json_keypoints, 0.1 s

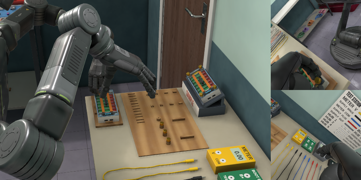R 434 -228 358, 0 0 -100, 100 0 0, 96, tips 15 -12 123, 21 106 124, 4 106 125, -13 107 122, -28 104 102. L 399 311 51, 0 1 -100, 38 93 1, 18, tips 14 -31 124, 24 -63 125, 6 -63 125, -10 -41 60, -22 -40 54. Base. Camera 300 -1028 856, 16 84 -52, 98 -19 0
{"right": {"points": [434.3, -227.9, 477.6, 376.3, -227.8, 357.6, 492.3, -227.8, 357.6], "thumb": [15.0, -12.0, 123.1], "index": [21.1, 105.6, 124.2], "middle": [4.0, 106.2, 125.3], "ring": [-12.5, 106.7, 121.6], "little": [-28.1, 104.4, 102.2]}, "left": {"points": [398.7, 309.4, 171.2, 405.8, 328.0, 51.4, 391.7, 293.2, 51.0], "thumb": [14.5, -30.7, 124.2], "index": [23.7, -63.2, 124.9], "middle": [5.9, -63.2, 125.1], "ring": [-10.1, -40.7, 59.9], "little": [-21.8, -40.2, 54.2]}, "base": [0.0, 0.0, 0.000]}

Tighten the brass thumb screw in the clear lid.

{"right": {"points": [434.3, -227.9, 477.9, 376.3, -227.8, 357.8, 492.3, -227.7, 357.9]}, "left": {"points": [396.9, 310.3, 172.0, 394.1, 329.2, 52.0, 400.7, 291.6, 52.0], "thumb": [14.7, -29.9, 124.2], "index": [23.6, -63.0, 125.6], "middle": [5.9, -63.9, 125.1], "ring": [-10.1, -40.0, 64.7], "little": [-21.0, -39.9, 57.2]}}
